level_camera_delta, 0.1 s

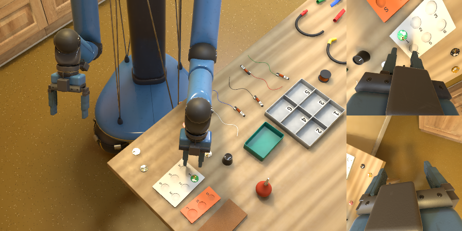R -305 1218 779, -3 77 -64, -97 12 19, 94. L 85 1313 659, -3 97 -23, -99 0 10, 37. Camera 2156, 1 85 53, 100 -2 0

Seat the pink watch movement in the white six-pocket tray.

R500500500 L494498550497503501500
